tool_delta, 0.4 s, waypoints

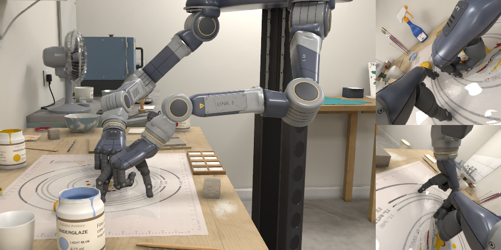R -173 326 1022, 1 98 -20, 7 -20 -98, 0, tips 21 44 81, 18 47 124, 6 43 74, -10 40 66, -22 39 60. L -144 333 954, -3 100 -1, 95 3 31, 96, tips 15 9 123, 23 -102 125, 6 -102 125, -10 -40 66, -22 -39 60. Base. Camera 1206, 0 17 99, 100 0 0

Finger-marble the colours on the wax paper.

R499500503500500500500t500500500i500500500m500500501r500500501l500500501 L499501506499500500485t500495501i500501500m499501500r500500500l500500500 B500500500
